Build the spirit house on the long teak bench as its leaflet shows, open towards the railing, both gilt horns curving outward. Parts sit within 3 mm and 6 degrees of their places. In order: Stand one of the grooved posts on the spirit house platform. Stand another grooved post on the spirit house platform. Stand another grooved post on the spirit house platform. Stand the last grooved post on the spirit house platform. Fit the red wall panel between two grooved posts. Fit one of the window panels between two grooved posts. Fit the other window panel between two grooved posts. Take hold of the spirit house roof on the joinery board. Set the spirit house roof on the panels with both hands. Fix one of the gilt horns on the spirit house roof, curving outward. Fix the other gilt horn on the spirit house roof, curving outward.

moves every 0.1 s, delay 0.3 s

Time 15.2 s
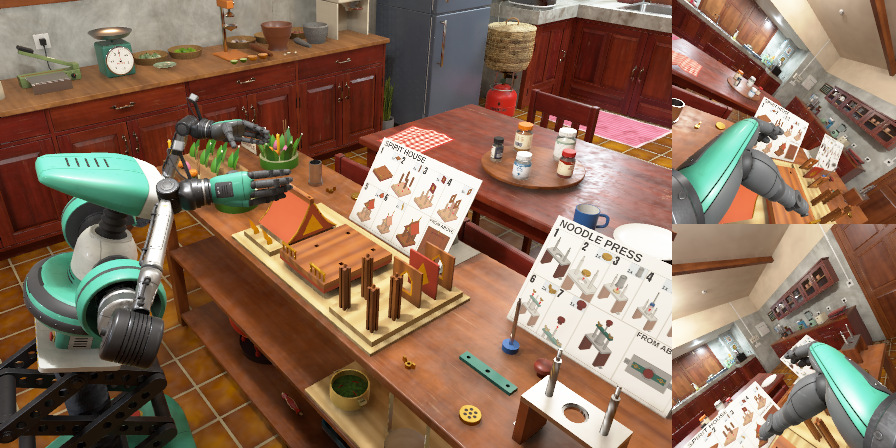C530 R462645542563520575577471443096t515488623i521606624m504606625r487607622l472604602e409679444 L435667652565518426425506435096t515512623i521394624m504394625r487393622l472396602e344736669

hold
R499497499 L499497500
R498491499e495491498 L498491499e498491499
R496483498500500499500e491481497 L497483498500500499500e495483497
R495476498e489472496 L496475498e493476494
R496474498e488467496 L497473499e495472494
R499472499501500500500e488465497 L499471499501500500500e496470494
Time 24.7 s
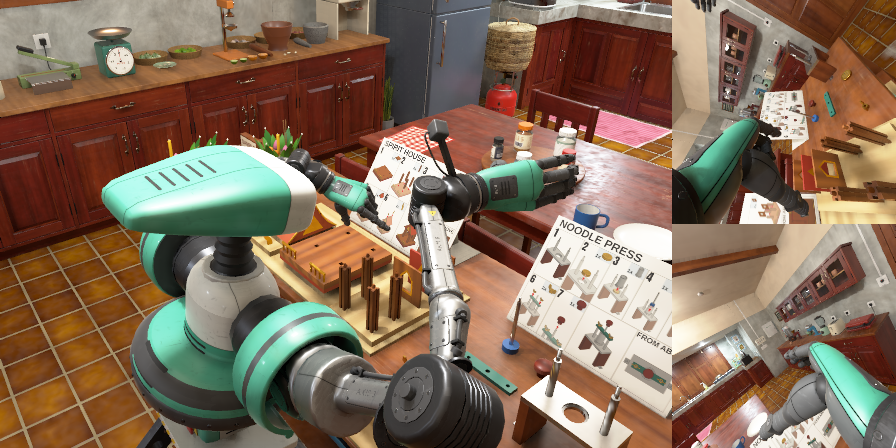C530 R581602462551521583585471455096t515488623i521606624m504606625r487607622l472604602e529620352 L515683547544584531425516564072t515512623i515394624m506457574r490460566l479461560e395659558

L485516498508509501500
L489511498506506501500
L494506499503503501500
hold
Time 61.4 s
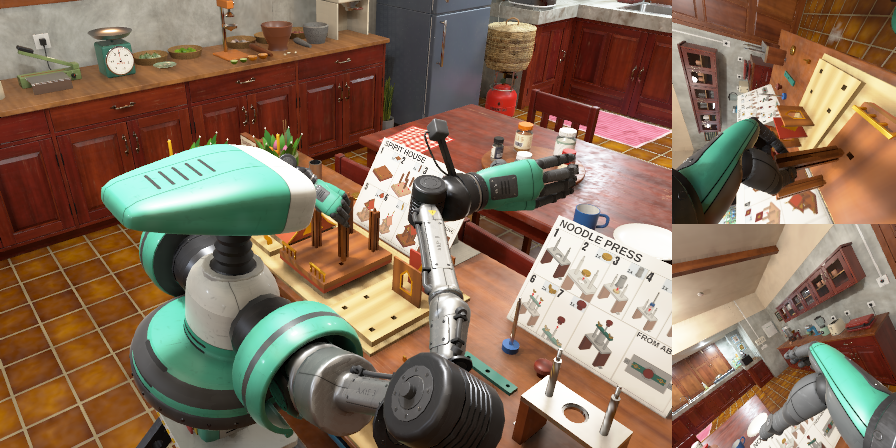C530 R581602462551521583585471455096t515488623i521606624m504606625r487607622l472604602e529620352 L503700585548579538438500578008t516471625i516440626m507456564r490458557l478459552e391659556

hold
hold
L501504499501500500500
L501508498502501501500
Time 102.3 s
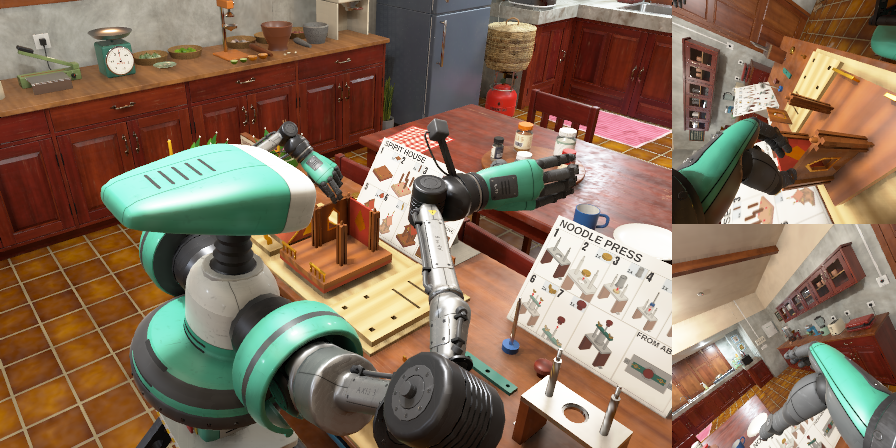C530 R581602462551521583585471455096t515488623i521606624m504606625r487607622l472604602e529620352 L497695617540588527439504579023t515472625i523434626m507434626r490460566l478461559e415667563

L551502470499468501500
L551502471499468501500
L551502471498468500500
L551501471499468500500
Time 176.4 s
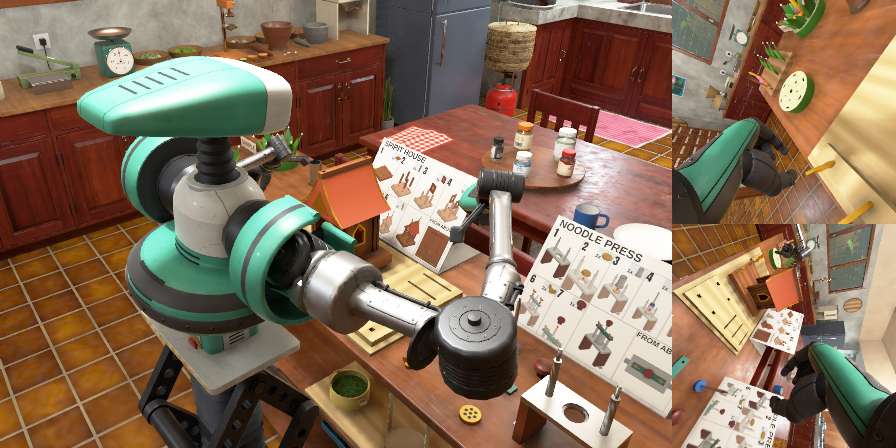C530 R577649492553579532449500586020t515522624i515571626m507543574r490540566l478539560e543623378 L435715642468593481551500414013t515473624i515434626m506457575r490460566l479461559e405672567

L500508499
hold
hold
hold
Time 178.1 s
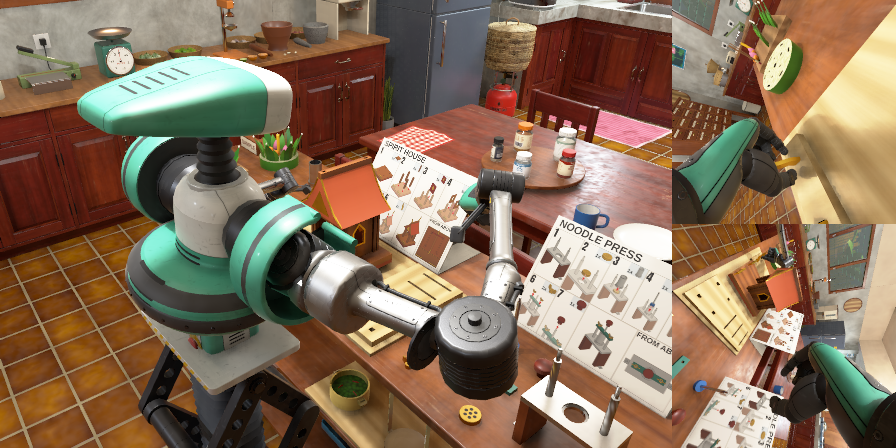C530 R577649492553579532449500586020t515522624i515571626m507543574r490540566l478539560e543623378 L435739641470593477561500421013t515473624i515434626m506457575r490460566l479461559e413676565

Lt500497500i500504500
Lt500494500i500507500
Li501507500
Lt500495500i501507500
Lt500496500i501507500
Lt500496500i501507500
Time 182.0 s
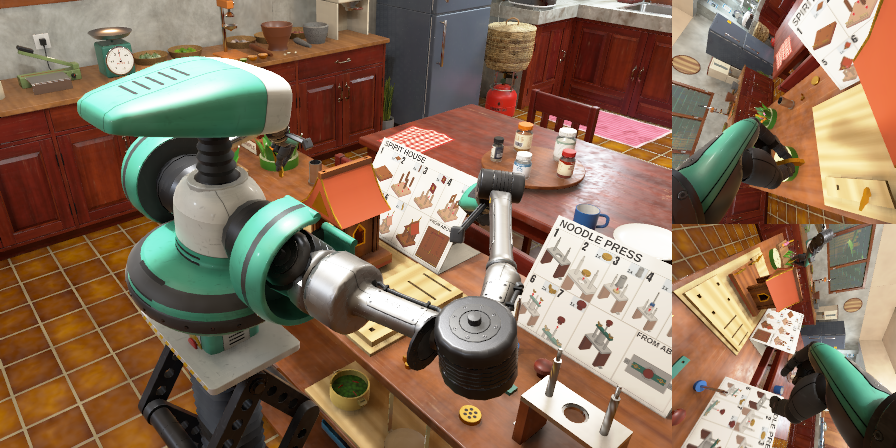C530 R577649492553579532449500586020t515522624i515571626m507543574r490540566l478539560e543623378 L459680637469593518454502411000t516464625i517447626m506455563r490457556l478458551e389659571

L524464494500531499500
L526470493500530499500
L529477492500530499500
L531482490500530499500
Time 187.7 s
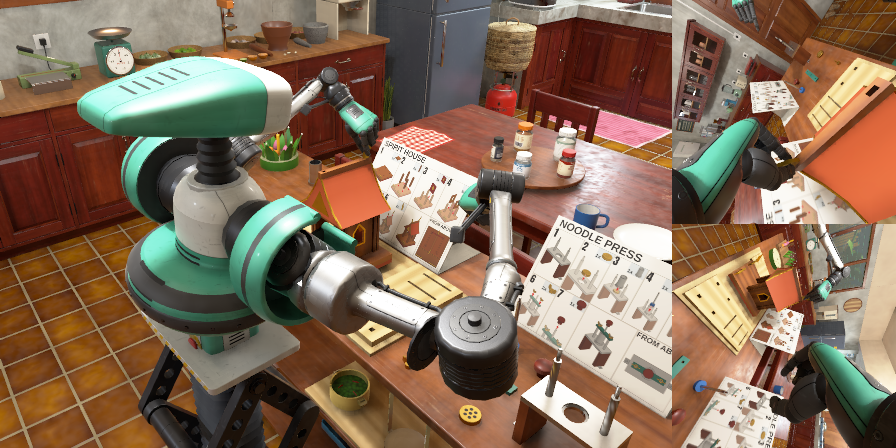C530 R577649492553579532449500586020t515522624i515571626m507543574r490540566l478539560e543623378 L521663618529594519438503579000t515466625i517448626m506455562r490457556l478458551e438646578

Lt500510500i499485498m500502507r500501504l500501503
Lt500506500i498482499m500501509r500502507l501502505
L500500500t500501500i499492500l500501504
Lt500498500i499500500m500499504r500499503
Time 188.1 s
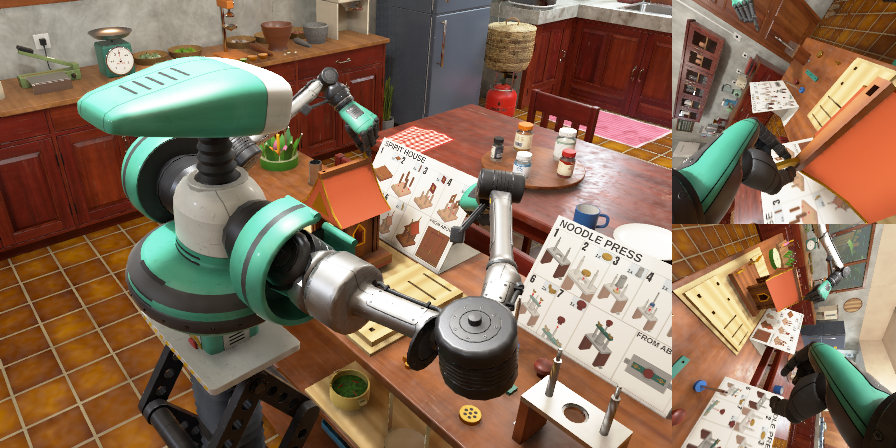C530 R577649492553579532449500586020t515522624i515571626m507543574r490540566l478539560e543623378 L521663618529594519438503579007t515471624i516443626m506456565r490458558l478459552e438646578

Lt500498500i500504500r500500502l500500502
Lm500500502r500500502
Ll501500502
L499495500
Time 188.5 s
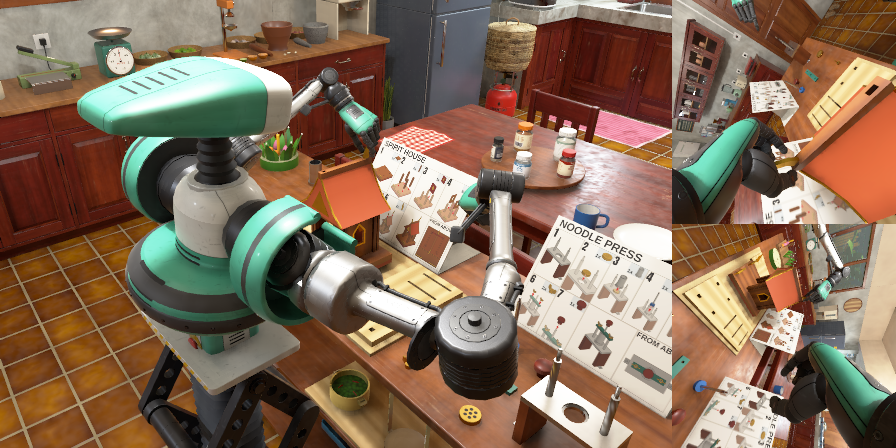C530 R577649492553579532449500586020t515522624i515571626m507543574r490540566l478539560e543623378 L521663618529594519438503579014t515473624i515433625m507456573r490459564l478460557e438646578

L497487499r500501501
L495477498l500501501
L494470497
L488467498
L480469501
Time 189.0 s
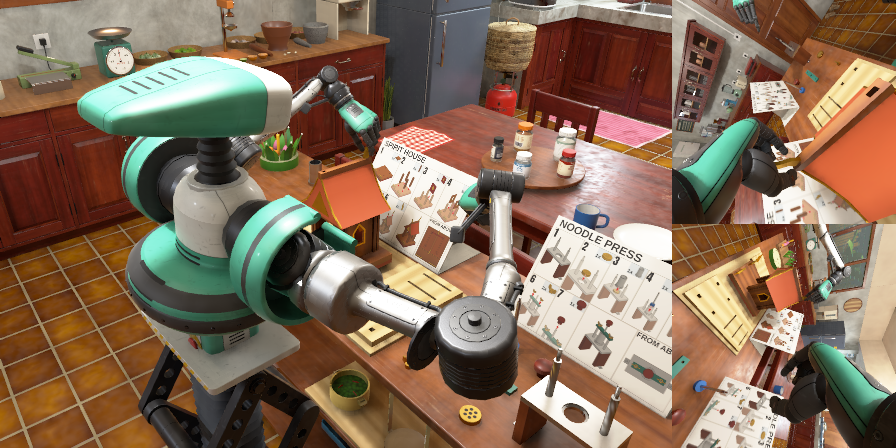C530 R577649492553579532449500586020t515522624i515571626m507543574r490540566l478539560e543623378 L520660618529594519438503579013t515473624i515434625m507457574r490460566l479460559e438644578

L468479505501500499500
L456493509
L447503512501500499500
L445505513501500498500
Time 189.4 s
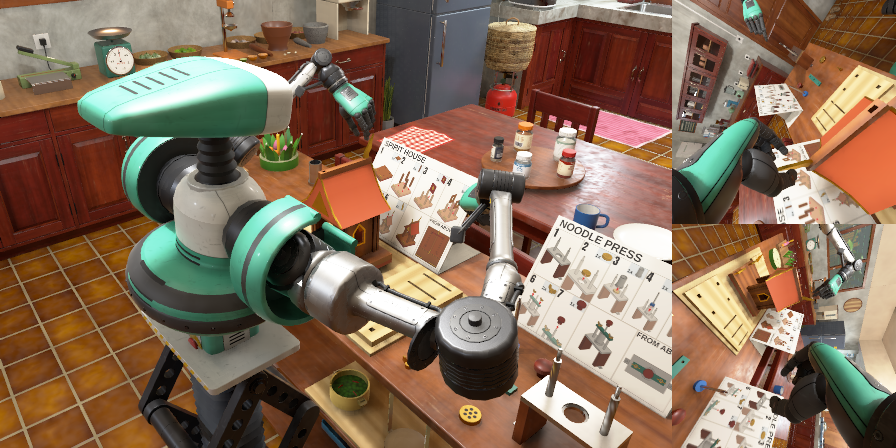C530 R577649492553579532449500586020t515522624i515571626m507543574r490540566l478539560e543623378 L514647618529594520438503579013t515473624i515434625m507457574r490460566l478461560e434641580

L446507513502500498500
L446509513e456505499
L448513511502501499500e450500497
L449519510e449500493
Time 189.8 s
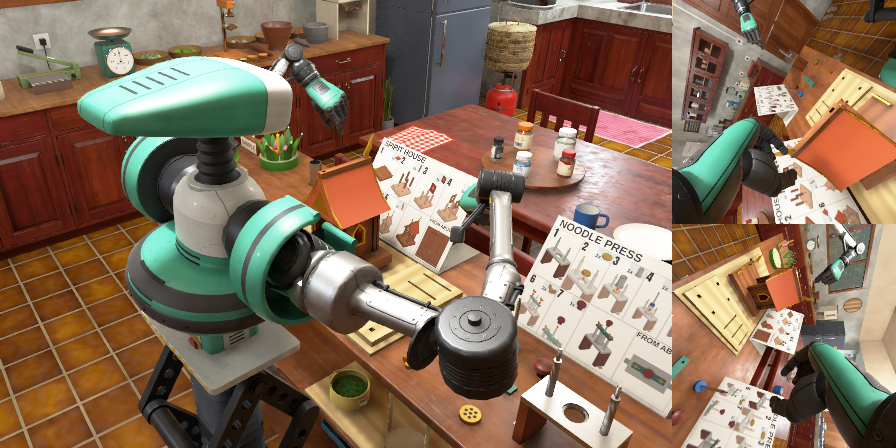C530 R577649492553579532449500586020t515522624i515571626m507543574r490540566l478539560e543623378 L493648623532592522438503579013t515473624i515434625m507457574r490460566l478461560e418646581

L453529507501500499500
L459537504501500499500
L467543501501500499500
L474548499501500499500
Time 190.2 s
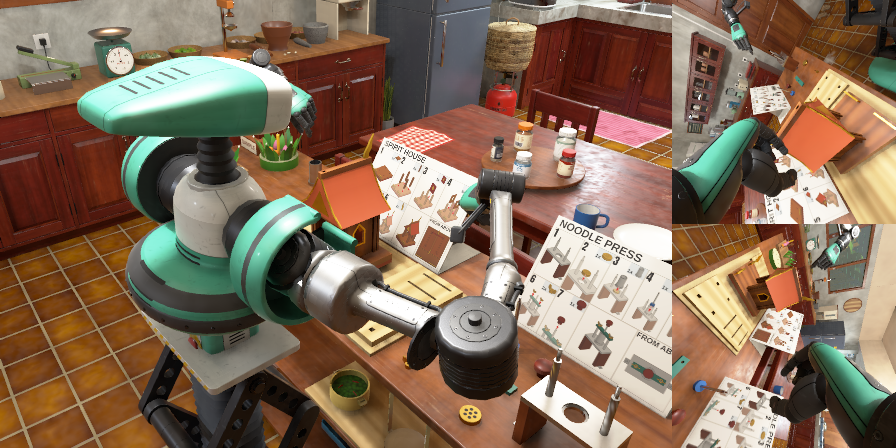C530 R577649492553579532449500586020t515522624i515571626m507543574r490540566l478539560e543623378 L472654627534591524439502579013t515473624i515434625m507457574r490460566l478461560e398647578

L479551497501500499500
L481553496501500499500
L482553496501500499500e488525481
L482553496501500499500
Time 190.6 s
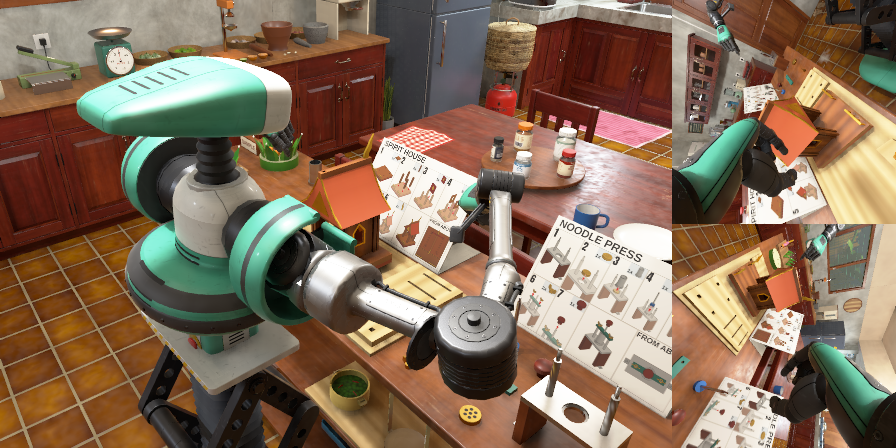C530 R577649492553579532449500586020t515522624i515571626m507543574r490540566l478539560e543623378 L459672628536590526438501579013t515473624i515434625m507457574r490460566l478461560e384652571

L483553496501500499500
L484552496502500500500
L487550496
L492548497501500500500
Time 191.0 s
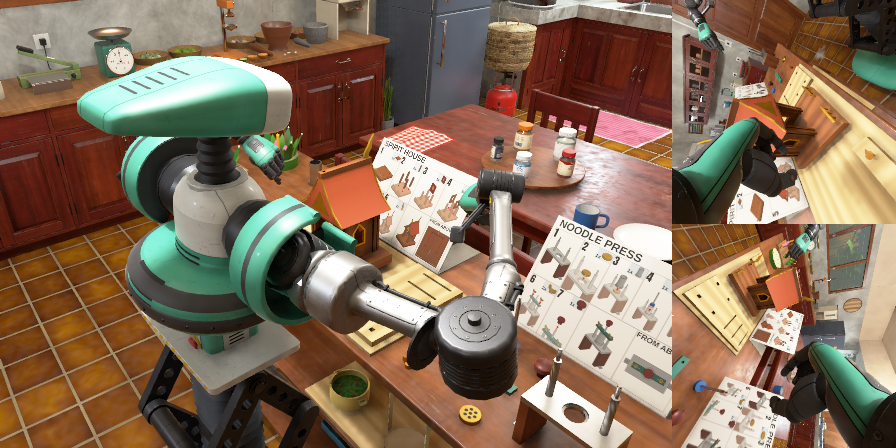C530 R577649492553579532449500586020t515522624i515571626m507543574r490540566l478539560e543623378 L452694626538588528439501579013t515473624i515434625m507457574r490460566l478461560e379662564

L495545499
L498539500501500499500
L500530500
L500522500
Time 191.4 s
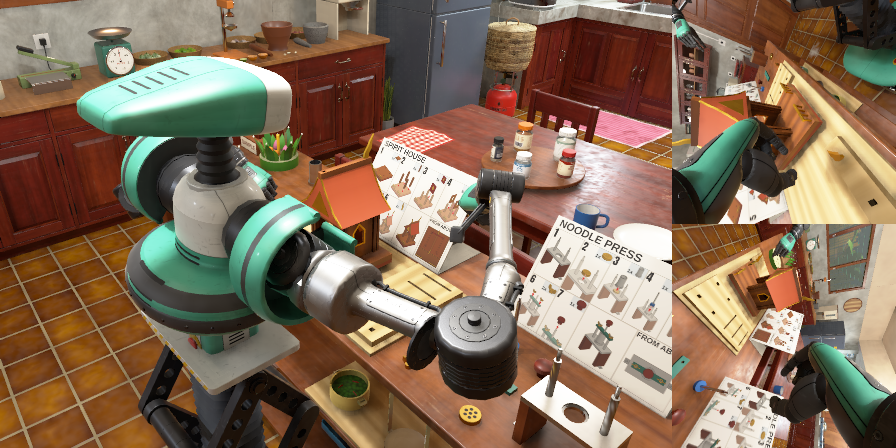C530 R577649492553579532449500586020t515522624i515571626m507543574r490540566l478539560e543623378 L447712625538588529439500579013t515473624i515434625m507457574r490460566l478461560e379667559

L500513499
hold
hold
hold
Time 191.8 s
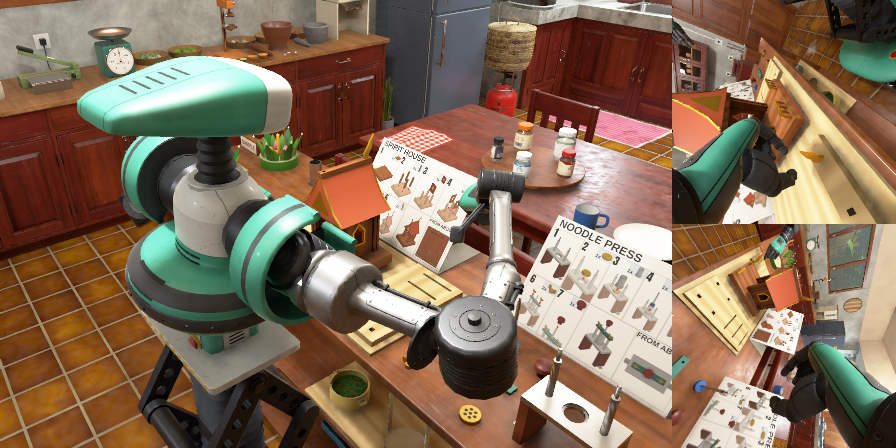C530 R577649492553579532449500586020t515522624i515571626m507543574r490540566l478539560e543623378 L447726625539587530439500579013t515473624i515434625m507457574r490460566l478461560e382672558

hold
hold
L499508500
L499517500
L499523500
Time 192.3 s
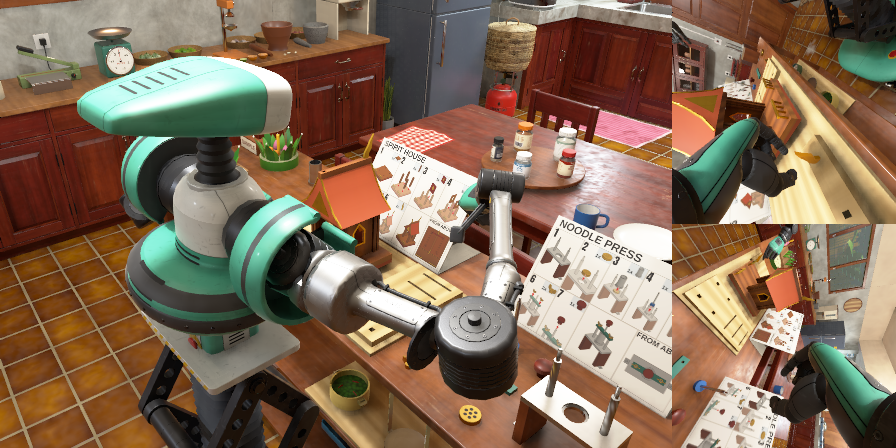C530 R577649492553579532449500586020t515522624i515571626m507543574r490540566l478539560e543623378 L447727624539587530439500579013t515473624i515434625m507457574r490460566l478461560e382672558

L500523500501499500500
L500520500
L500515500500500500500
L500507500
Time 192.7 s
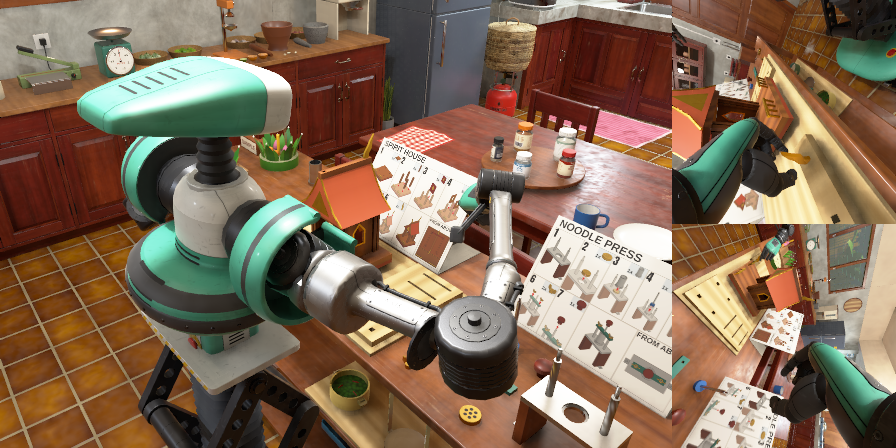C530 R577649492553579532449500586020t515522624i515571626m507543574r490540566l478539560e543623378 L446733625539587530439500579013t515473624i515434625m507457574r490460566l478461560e384673557

hold
hold
hold
hold
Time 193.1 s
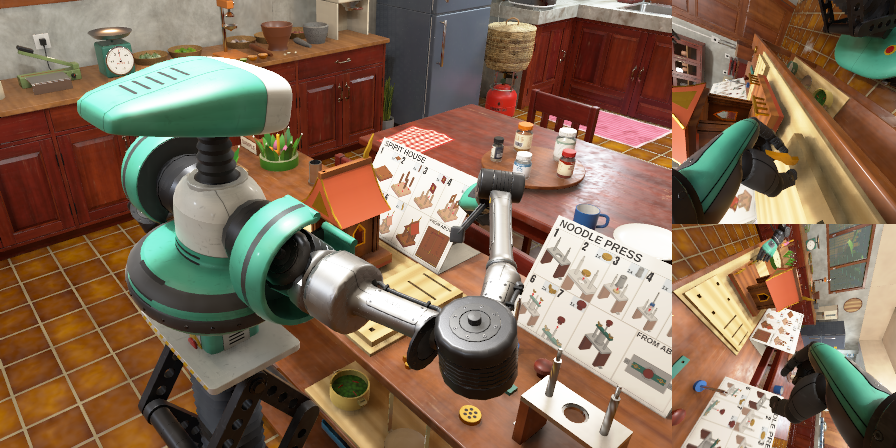C530 R577649492553579532449500586020t515522624i515571626m507543574r490540566l478539560e543623378 L446739624538587530438500579013t515473624i515434625m507457574r490460566l478461560e387675557

hold
hold
L499499501
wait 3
Lt500496500i500505500
hold
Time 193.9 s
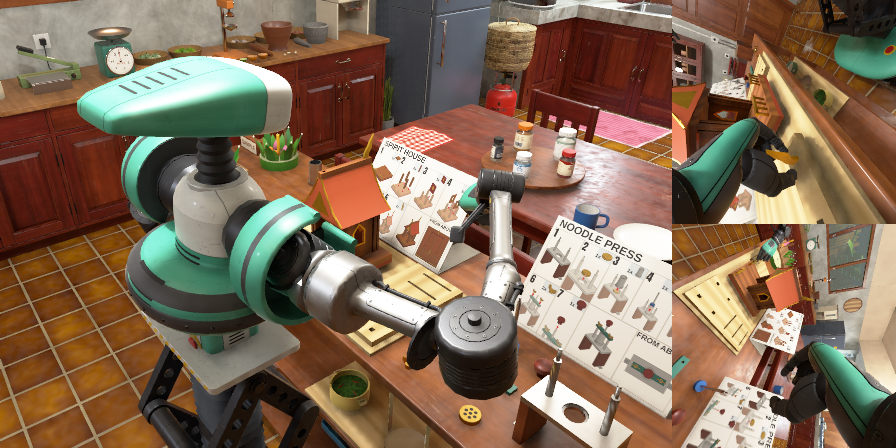C530 R577649492553579532449500586020t515522624i515571626m507543574r490540566l478539560e543623378 L446738625538587530438500579013t515473624i515434625m507457574r490460566l478461560e387675557

Lt500496500i500505500
Lt500496500i501505500
Li501505500
Lt500496500i501505500
Lt499496500i500505500
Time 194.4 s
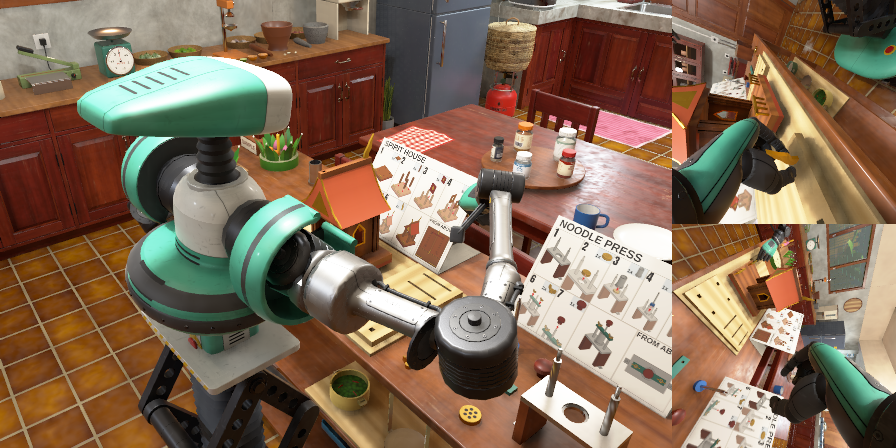C530 R577649492553579532449500586020t515522624i515571626m507543574r490540566l478539560e543623378 L446738625538587530438500579006t515469624i515439625m507457574r490460566l478461560e387675557

Lt499496500i500505500
Lt500496500i501505500
Lt501498499i501503499
Lt501494498i501507497m500500498r500500498l501499499
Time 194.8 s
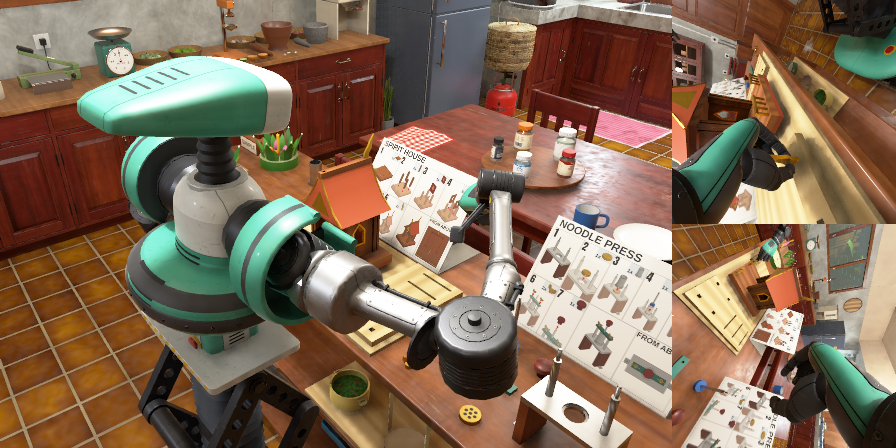C530 R577649492553579532449500586020t515522624i515571626m507543574r490540566l478539560e543623378 L446738625538587530438500579000t515465624i516445626m507457574r490460566l478461560e387675557

Lt501492497i501509496m500500497r500500497l501499497
L500496500t501490497i501507497m500500497r500500497
L500489500i501505497m500500497r500500497l501500497
L499482500t501491497i501505497m500500497r500500497
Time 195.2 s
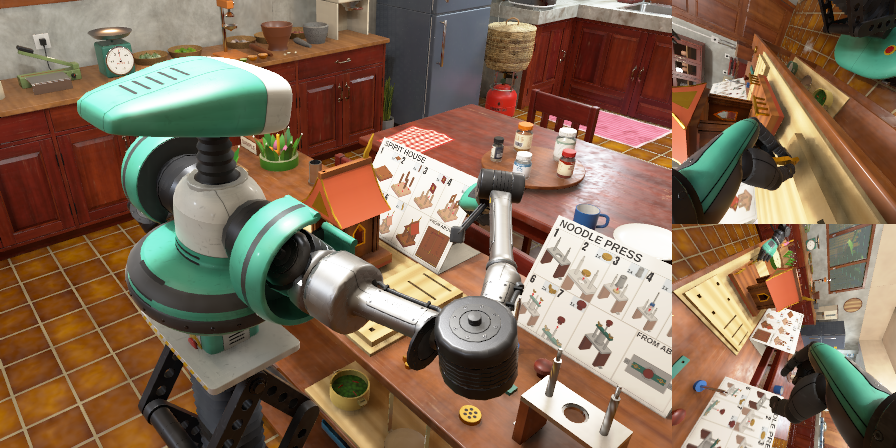C530 R577649492553579532449500586020t515522624i515571626m507543574r490540566l478539560e543623378 L446738625539587530438500579000t515465624i517448626m507457573r490460565l479461559e387675557

L499479500m500500497r500500497l500500498e489492501
L500480499
L501483499i501504498m500500497r500499497l500500498
L501488500
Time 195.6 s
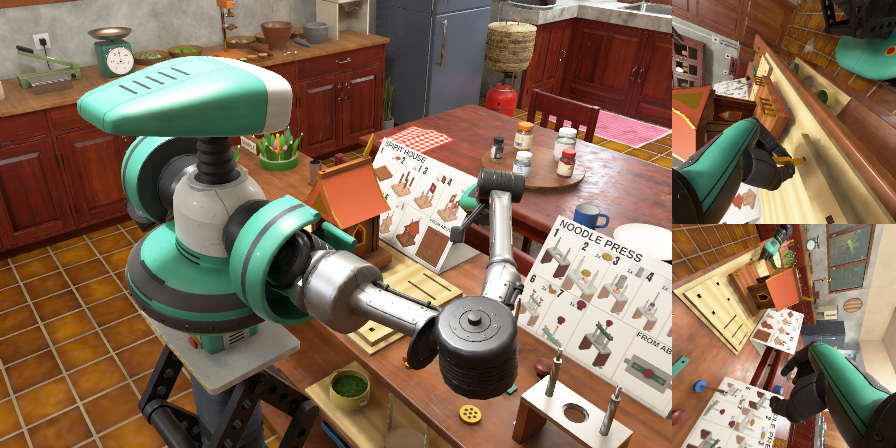C530 R577649492553579532449500586020t515522624i515571626m507543574r490540566l478539560e543623378 L446733625538587530438500579000t515465624i517449625m507457569r490460561l479460555e385674557

L500494500m500500497r500499498l500499498
hold
Li500504498m500499498r500499498l500499498
hold
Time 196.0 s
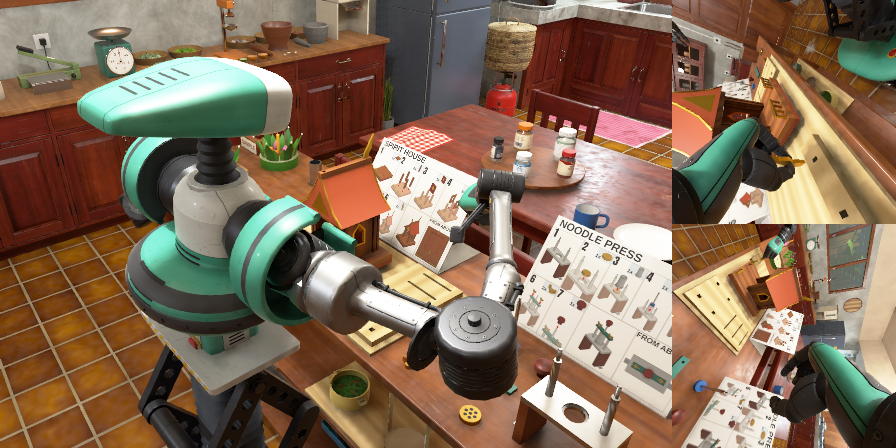C530 R577649492553579532449500586020t515522624i515571626m507543574r490540566l478539560e543623378 L446727625538587530438500579000t515465624i517449625m507457565r490459558l479460553e382672558

hold
L501491500i501503498m500499499r499498499l500499499
L503481500
L505470500500499500500
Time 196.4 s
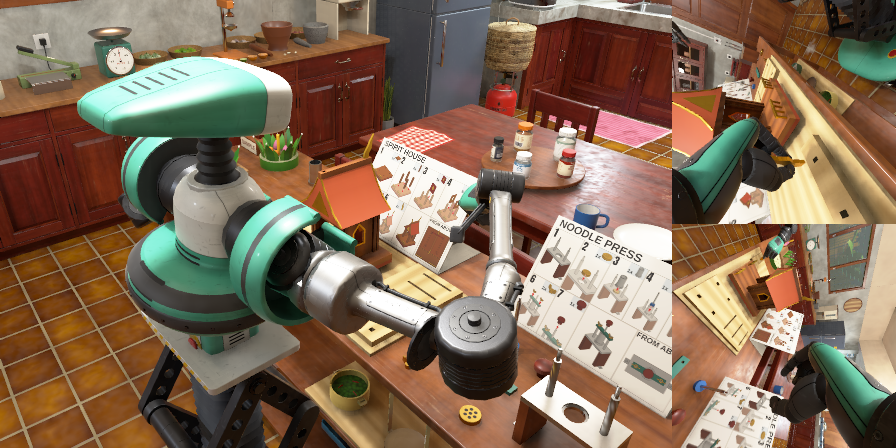C530 R577649492553579532449500586020t515522624i515571626m507543574r490540566l478539560e543623378 L446727624538587530438500579000t515465624i517449625m507456564r490458556l478459551e382672558

L506462499
L507453499499499501500
L508448499499499501500
L509445499e495481510
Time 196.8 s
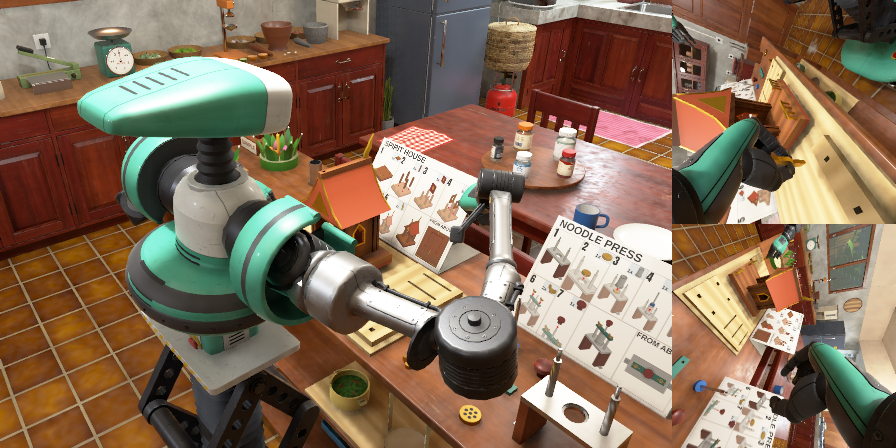C530 R577649492553579532449500586020t515522624i515571626m507543574r490540566l478539560e543623378 L448716624538587531437500578000t515465624i517449625m507455563r490457555l478458550e379669558

L509445498499499500500
L508444499499499500500
L508445499499498500500t503490497i500503498
L509444499
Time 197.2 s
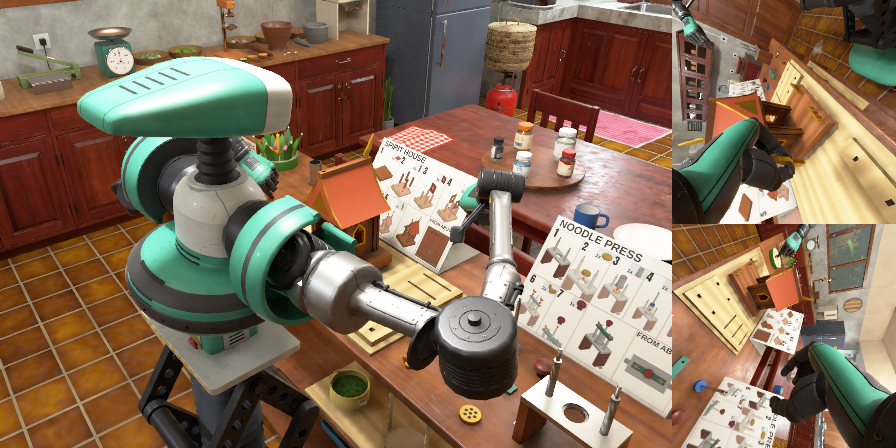C530 R577649492553579532449500586020t515522624i515571626m507543574r490540566l478539560e543623378 L452694624537588531436500577000t515465624i517449625m507455563r490457555l478458550e377662562

L511445497499499501500
L515448493499499501500e503473514
L520452488499498501500e502472512
L527460481
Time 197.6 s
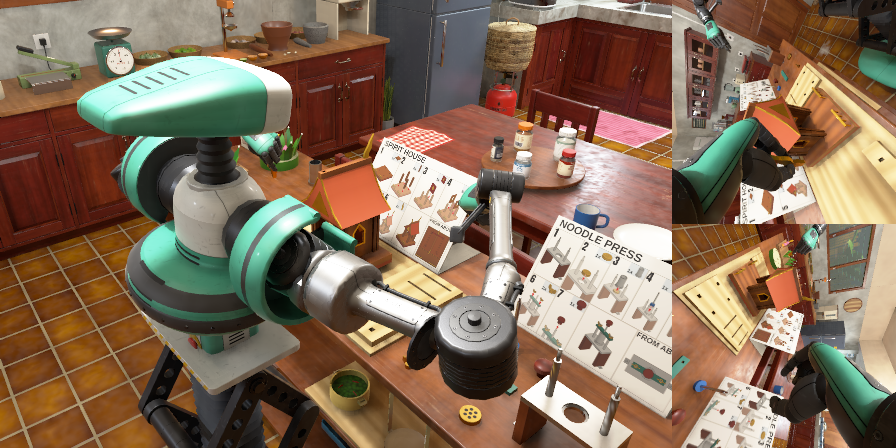C530 R577649492553579532449500586020t515522624i515571626m507543574r490540566l478539560e543623378 L455675624536588531435500576000t515465624i517449625m507455563r490457555l478458550e378656566

L533469475499499500500
L537482470499499500500
L539492468499498500500
L540499467
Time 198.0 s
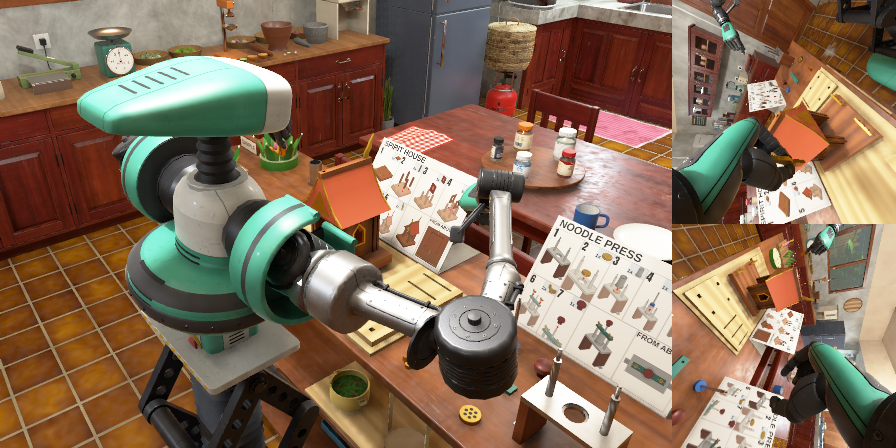C530 R577649492553579532449500586020t515522624i515571626m507543574r490540566l478539560e543623378 L466655616533589530433500574000t515465624i517449625m507455563r490457555l478458550e380644572

L539502467499499499500
L534502470499499499500
L529502475
L521501482
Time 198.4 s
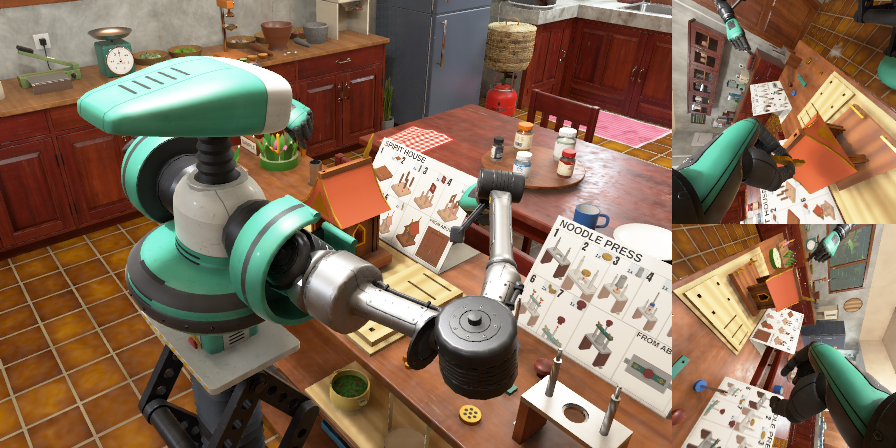C530 R577649492553579532449500586020t515522624i515571626m507543574r490540566l478539560e543623378 L481653603532590530431500573000t515465624i517449625m507455563r490457555l478458550e387646575

L514501488
L507500494
hold
hold
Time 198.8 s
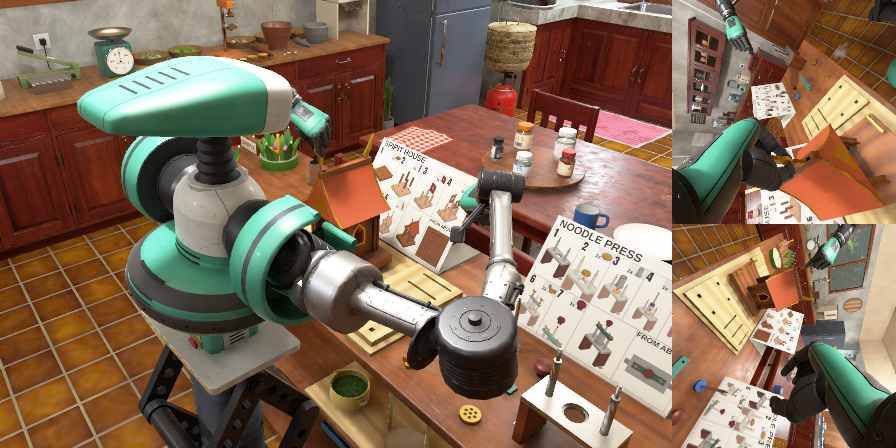C530 R577649492553579532449500586020t515522624i515571626m507543574r490540566l478539560e543623378 L490654596532590530431500572000t515465624i517449625m507455563r490457555l478458550e392648576

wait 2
L500503501
L500506501500501501500
L500507501
L501505501500501501500
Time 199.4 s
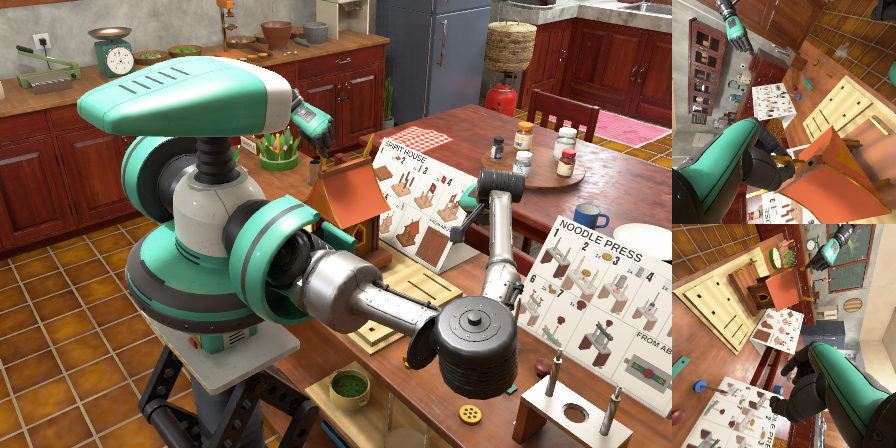C530 R577649492553579532449500586020t515522624i515571626m507543574r490540566l478539560e543623378 L491654595532590530431501572000t515465624i517449625m507455563r490457555l478458550e393649576

L501503501
hold
hold
hold
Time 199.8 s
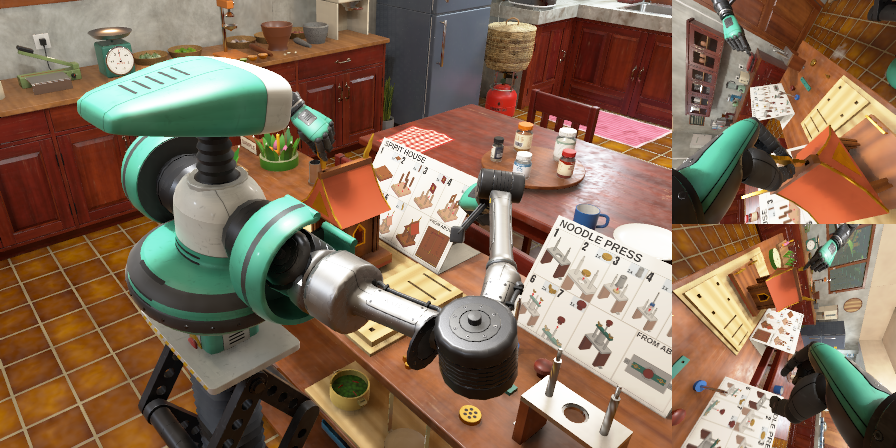C530 R577649492553579532449500586020t515522624i515571626m507543574r490540566l478539560e543623378 L492657595531590529432500573000t515465624i517449625m507455563r490457555l478458550e393650576

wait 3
L500502500
L499504500
L499505500
L500505500
L500506500
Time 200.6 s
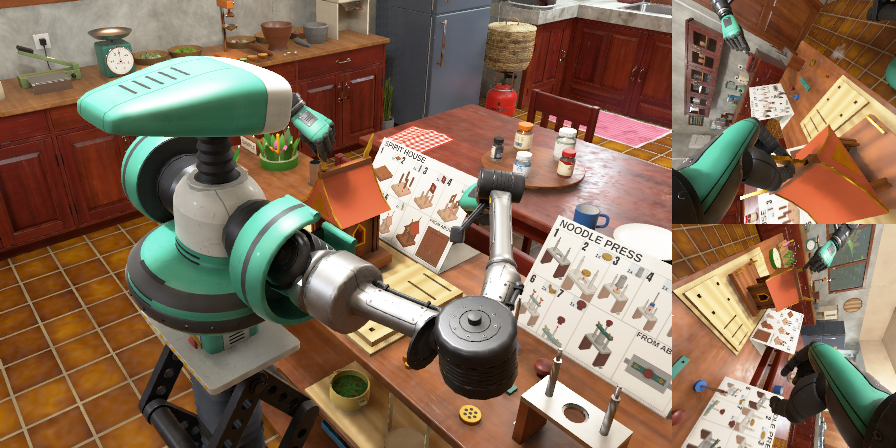C530 R577649492553579532449500586020t515522624i515571626m507543574r490540566l478539560e543623378 L492658595531590529432500573000t515465624i517449625m507455563r490457555l478458550e393650576

L500507500
L500507500
L500506500
L500504500
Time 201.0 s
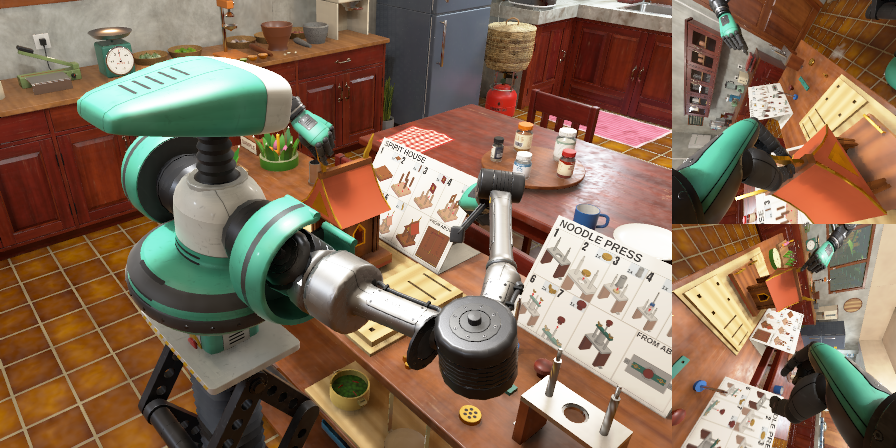C530 R577649492553579532449500586020t515522624i515571626m507543574r490540566l478539560e543623378 L492660595531590529432500573000t515465624i517449625m507455563r490457555l478458550e392651575

hold
hold
hold
hold
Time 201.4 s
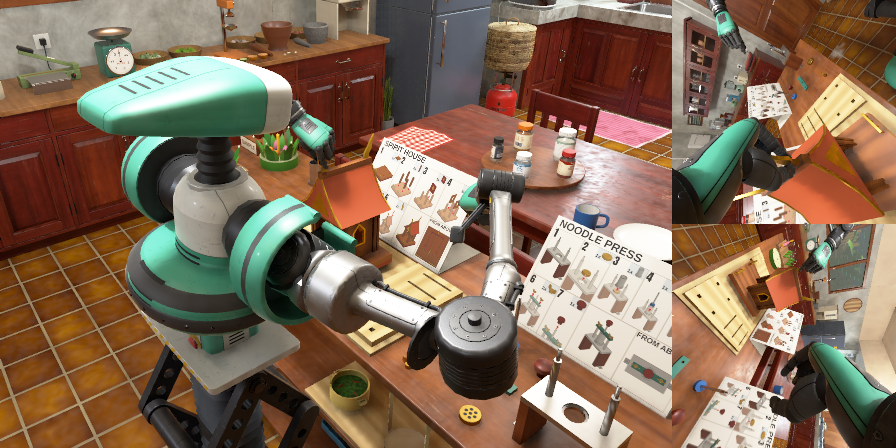C530 R577649492553579532449500586020t515522624i515571626m507543574r490540566l478539560e543623378 L492662595531590529432500573000t515465624i517449625m507455563r490457555l478458550e392651575

Lt501495499i500501500
Lt500499500i500499500
Lt500501500
Lt500502500i500499500
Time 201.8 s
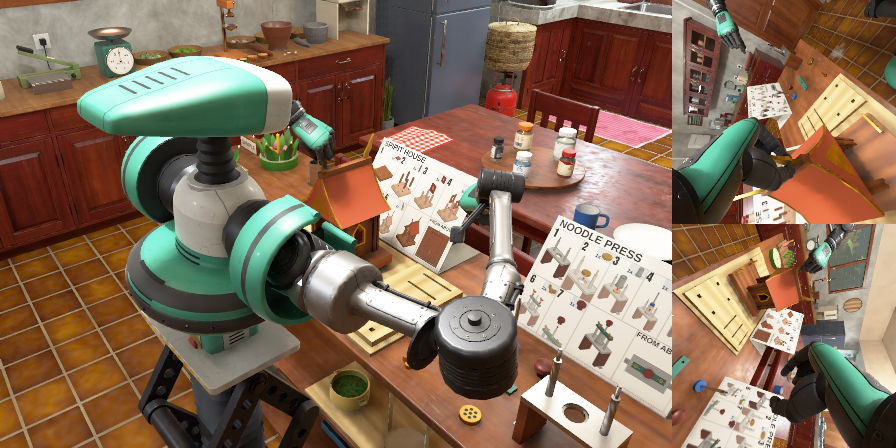C530 R577649492553579532449500586020t515522624i515571626m507543574r490540566l478539560e543623378 L492662595531590529432500573000t515465624i517448626m507455563r490457555l478458550e392651575

Lt500502500i499497501
Lt500502499i499495501
Lt500508499i498486500m500501504r500502504l501501503
Lt500511500i498483500m500501506l500501503
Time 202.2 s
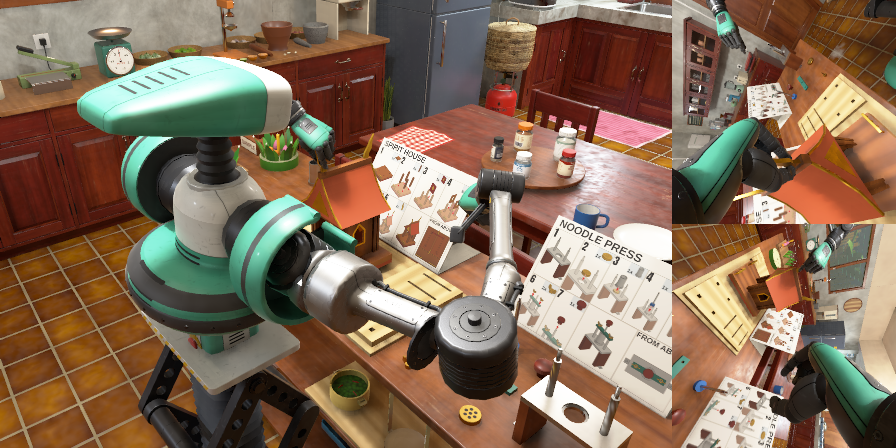C530 R577649492553579532449500586020t515522624i515571626m507543574r490540566l478539560e543623378 L492662595531590529432500573001t515468625i517449625m507455563r490457555l478458550e392651575

Lt500507501i498485500m500501504r500502507l501502506
Lt501501500i500494499m500502505r500500504l500501503
Lt500497500m500501504r500500504
Lt500496500i500502499m500501504l500500502
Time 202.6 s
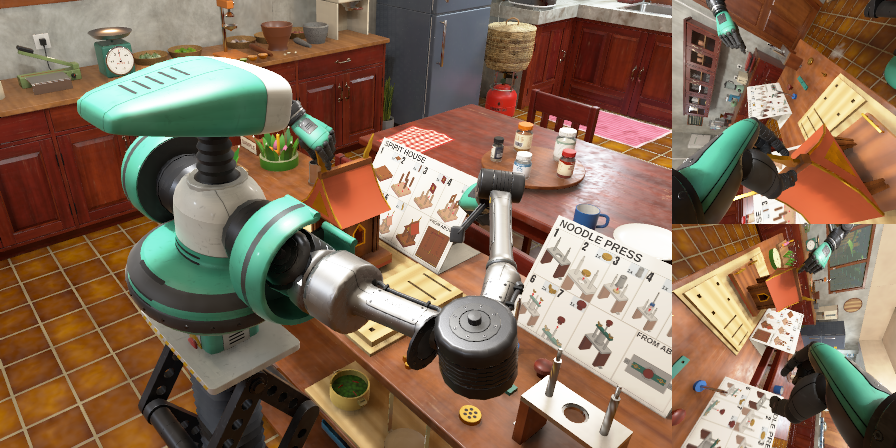C530 R577649492553579532449500586020t515522624i515571626m507543574r490540566l478539560e543623378 L492662595531590529432500573019t515478624i515432626m507456568r490459560l478460554e392651575

L499496499i500501500r500500502
L498490499t500499500m500499502r500500502
L498481498l501500502
L497475498r500501501
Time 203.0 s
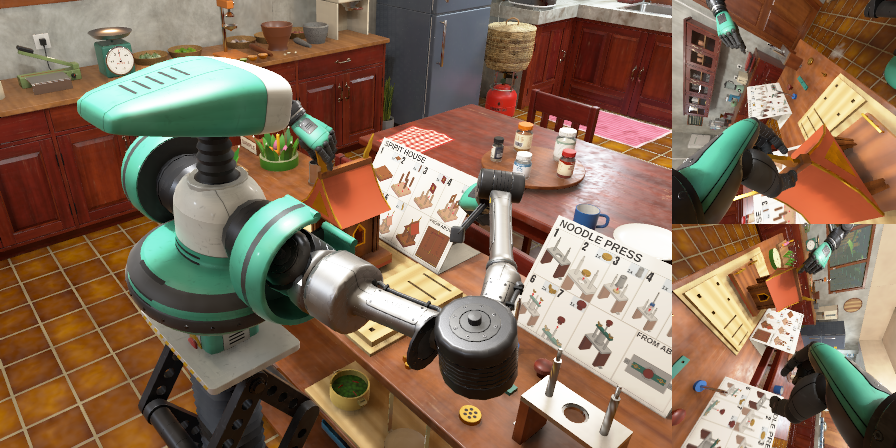C530 R577649492553579532449500586020t515522624i515571626m507543574r490540566l478539560e543623378 L492662595531590529432500573014t515474624i515432625m507458572r490459564l478460557e392651575

L497471497
L497472497l500501501
L497476498
L498483499
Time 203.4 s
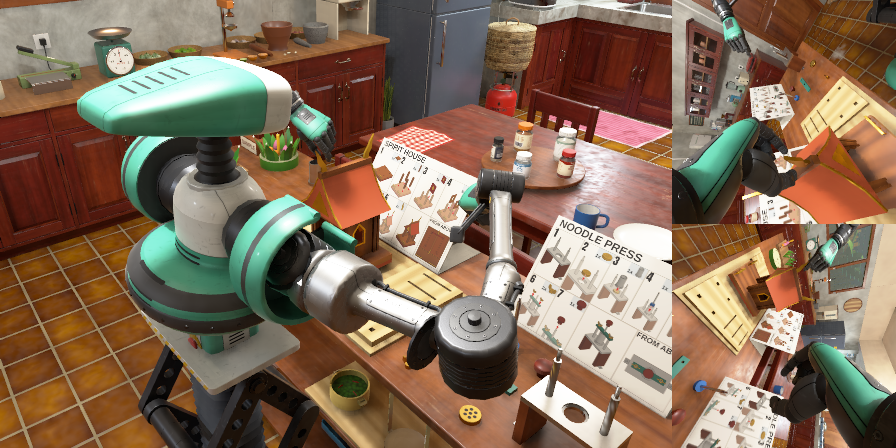C530 R577649492553579532449500586020t515522624i515571626m507543574r490540566l478539560e543623378 L490653594531590529432500573014t515474624i515433625m507457574r490460566l479460559e394649577

L499490499
hold
L500499500
hold
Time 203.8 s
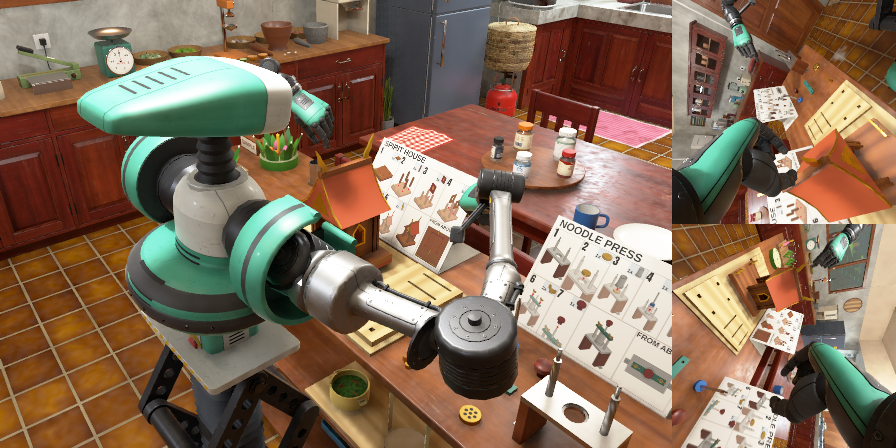C530 R577649492553579532449500586020t515522624i515571626m507543574r490540566l478539560e543623378 L490645594531590529432500573014t515474624i515433625m507457574r490460566l478461560e396647578

hold
L492499503501499500500t500506500i500494500
L483498507501498499500t500511500i500489500
L472496512501496499500t500516500i500484500e466487491
L464496515501494499500t500517500i500483500e462483488
